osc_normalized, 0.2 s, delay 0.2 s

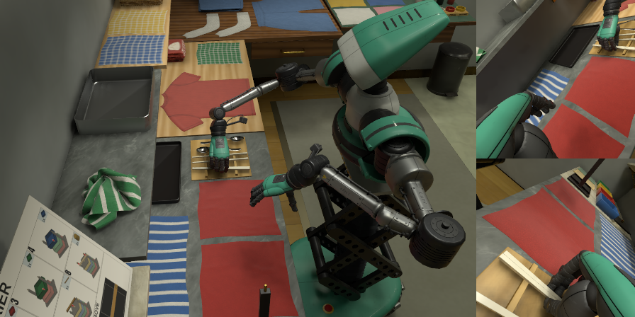R 496 -201 26, 0 0 -100, -2 100 0, 8, tips 16 31 125, 21 55 126, 4 54 125, -13 51 122, -28 50 110. L 364 211 255, -2 0 -100, -90 45 2, 96, tips 15 12 123, 21 -106 124, 4 -106 125, -13 -107 122, -28 -104 102. Base. Camera 544 1078 1210, -6 -75 -66, -100 8 0

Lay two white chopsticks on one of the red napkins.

[-0.001, 0.003, 0.043, 0.000, 0.000, 0.000, 1.00, 0.000, 0.000, 0.000, 0.000, 0.000, 0.000, 0.000, 0.000, 0.000, 0.000, 0.000, 0.000, 0.000, 0.000, 0.000, 0.000, 0.000, 0.000, 0.000, 0.000, 0.000, -1.00, 0.000, 0.000, 0.000, 0.000, 0.000, 0.000, 0.000, 0.000, 0.000, 0.000, 0.000, 0.000, 0.000, 0.000, 0.000, 0.000, 0.000, 0.000]
